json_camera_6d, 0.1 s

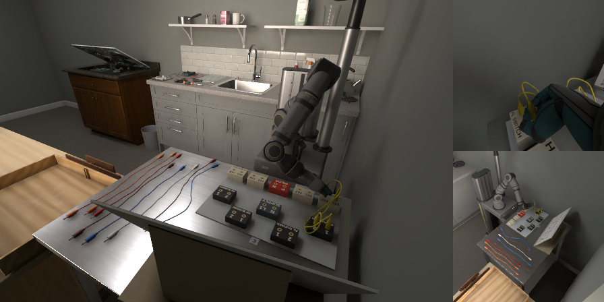R 323 127 718, 73 45 52, 30 48 -83, 0, tips 14 34 90, 16 41 91, 6 38 52. Base. Camera 621, 1 -87 -49
{"arm": {"position": [0.323, 0.127, 0.718], "rotation": [0.616, -0.757, -0.215, 0.298, 0.478, -0.826], "gripper": 0.000, "thumb": [0.014, 0.034, 0.090], "index": [0.016, 0.041, 0.091], "middle": [0.006, 0.038, 0.052]}, "base": [0.000, 0.000, 0.000]}

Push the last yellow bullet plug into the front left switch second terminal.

{"arm": {"position": [0.310, 0.074, 0.683], "rotation": [0.616, -0.758, -0.215, 0.299, 0.477, -0.826], "gripper": 0.000, "thumb": [0.016, 0.044, 0.085], "index": [0.019, 0.034, 0.086], "middle": [0.006, 0.038, 0.053]}, "base": [0.000, 0.000, 0.000]}
